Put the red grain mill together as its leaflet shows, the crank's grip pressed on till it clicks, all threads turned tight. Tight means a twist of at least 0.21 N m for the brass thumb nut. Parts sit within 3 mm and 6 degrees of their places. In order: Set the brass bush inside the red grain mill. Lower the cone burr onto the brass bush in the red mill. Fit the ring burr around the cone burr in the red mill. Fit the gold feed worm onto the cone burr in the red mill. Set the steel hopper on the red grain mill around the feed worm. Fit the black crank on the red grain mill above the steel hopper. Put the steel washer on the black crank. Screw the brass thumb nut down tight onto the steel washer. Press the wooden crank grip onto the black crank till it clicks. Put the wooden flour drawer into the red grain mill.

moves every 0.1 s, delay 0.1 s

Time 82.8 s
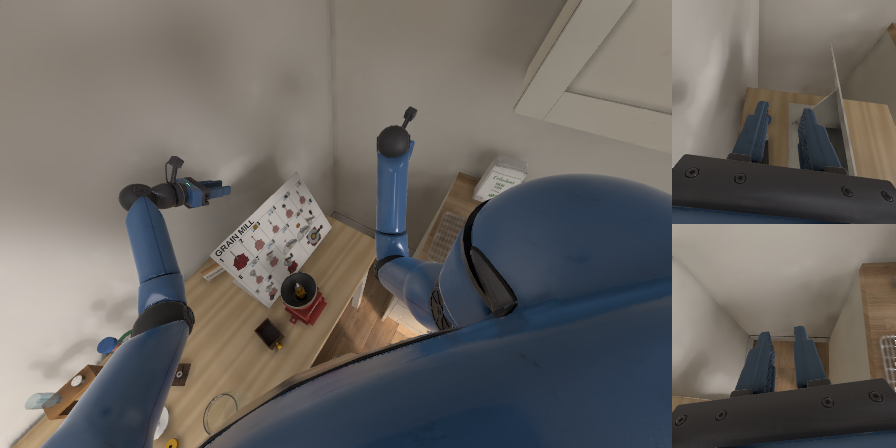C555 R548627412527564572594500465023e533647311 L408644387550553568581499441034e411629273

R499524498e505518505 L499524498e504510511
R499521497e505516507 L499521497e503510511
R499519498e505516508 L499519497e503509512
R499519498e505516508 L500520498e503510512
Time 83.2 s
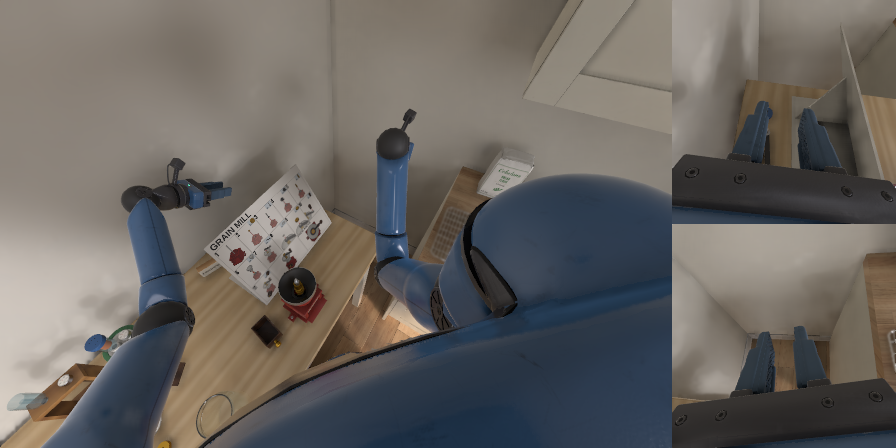C555 R548629412527564572594500465023e534648310 L408645387550553568581499441034e412629272

R499520498e505516508 L500521498e504510512
R499519498e505516508 L499520498e503510511
R499520498e505516508 L499521498e503510511
R499519498e505516508 L500520498e503510511
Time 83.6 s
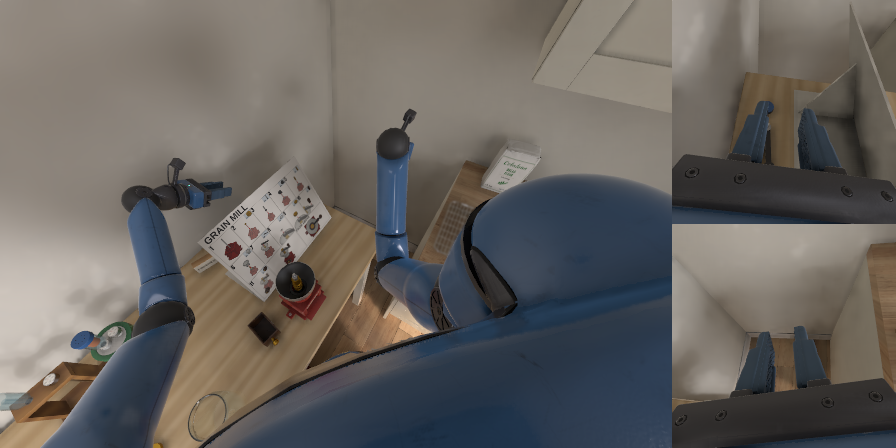C555 R548629412527564572594500465023e534648310 L408645387550553568581499441034e412629273

R499520498e505516507 L500520498e503510511
R499519498e505516508 L500519498e503510511
R499520498e505516507 L499520498e503511511
R499520499e505517507 L499521498e503511510
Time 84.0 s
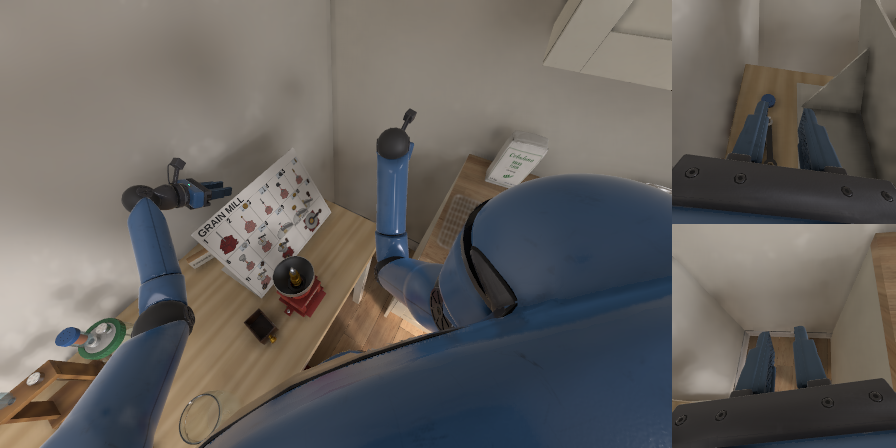C555 R548629412527564572594500465023e534648310 L408645388550553568581499441034e412629273

R499521499e505517507 L499521497e503511510
R499520498e505516507 L500520497e503511510
R499519498e505516507 L500520498e503510511
R499518498e505516508 L500519498e503510511
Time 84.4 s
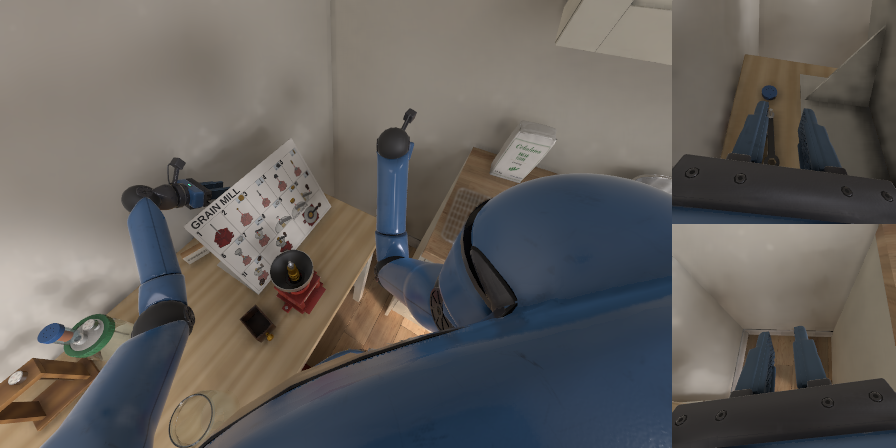C555 R549629412527564572594500465023e534648310 L408645388550553568581499441034e412629273

R499519498e505516507 L500520498e503511510
R499520498e505516506 L499520498e503511510
R499520498e505516506 L499520498e503511510
R499518498e504516507 L500519498e503511510
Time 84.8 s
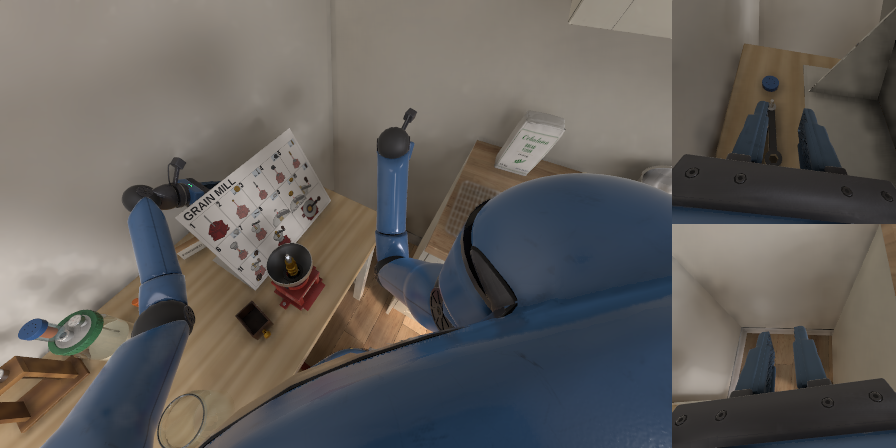C555 R549628412527564572594500465023e534648311 L409645388550553568581499441034e412629273

R499515498e504515509 L500516498e503510511
R499510499e504511510 L500511498e503507511
R499506499e504505508 L499506498e503500510
R499502498
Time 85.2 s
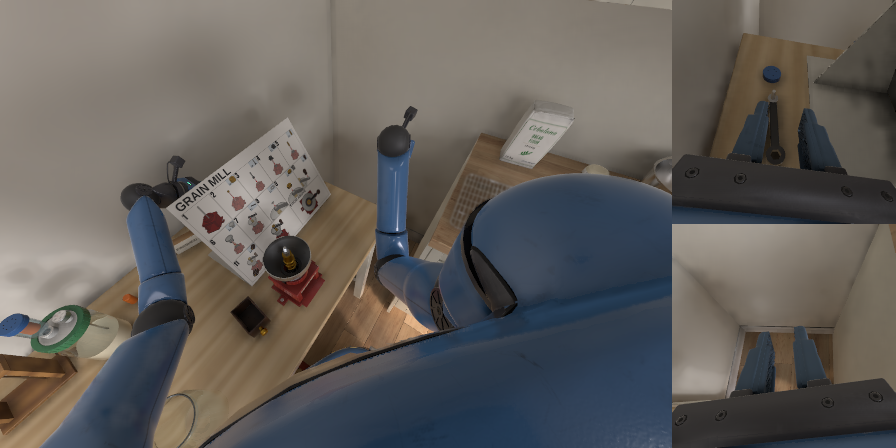C555 R549627412527564572594500465023e534647312 L409643388550553568581499441034e412628274

hold
hold
hold
L500501498
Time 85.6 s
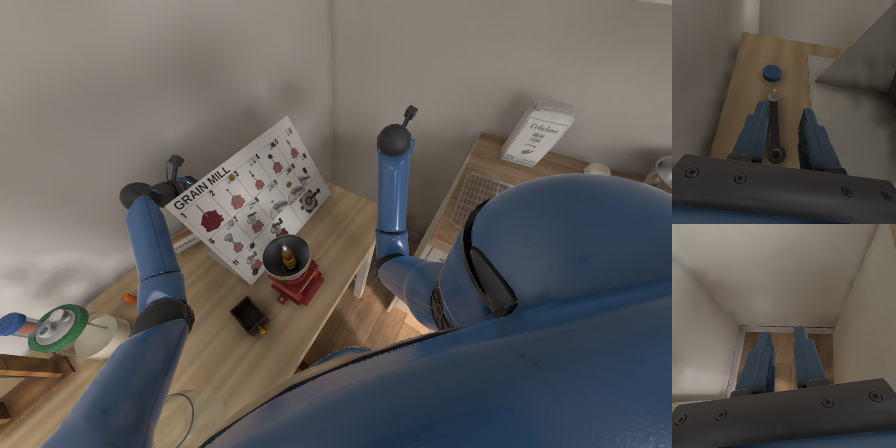C555 R549627412527564572594500465023e534647312 L408643388550553568581499441034e412628274

L500505499
L501514500
L502522502
L502527503
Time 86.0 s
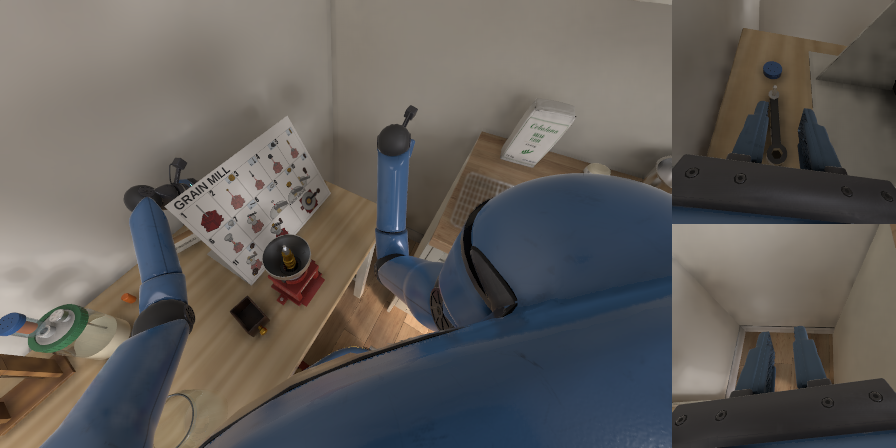C555 R549627412527564572594500465023e534647312 L409647389550553568581499441034e412628274

L502528504
L504526505501499501500
L506522505
L506519505500500500500
